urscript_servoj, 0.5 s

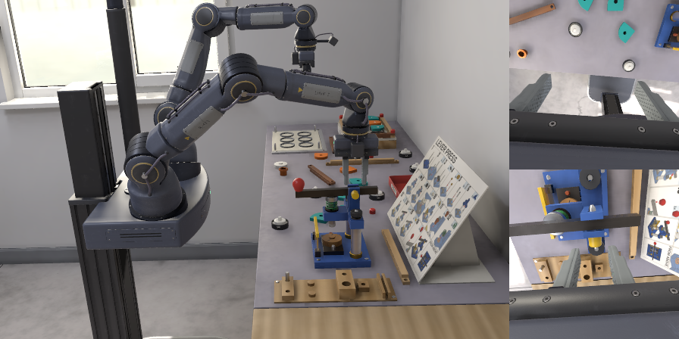R joints -3 49 12 62 -30 75 -69, 602 -160 236, 0 0 -100, 100 -1 0, 36. L joints -12 23 0 71 -20 91 12, 496 219 411, 0 0 -100, 0 -100 0, 110. Torso joints 579. Base. Camera 409 -1522 772, -5 94 -34, 100 4 -5
servoj([-0.0481, 0.8633, 0.2096, 1.0860, -0.5192, 1.3144, -1.2083]) # right
rq_move(172) # right
servoj([-0.2051, 0.3976, -0.0047, 1.2322, -0.3412, 1.5829, 0.2085]) # left
rq_move(0) # left
set_torso([0.579])
set_base([0.000, 0.000, 0.0000])

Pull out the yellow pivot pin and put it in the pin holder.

servoj([-0.0383, 0.8922, 0.1981, 1.1191, -0.5340, 1.2503, -1.1944]) # right
set_base([0.000, 0.000, 0.0001])
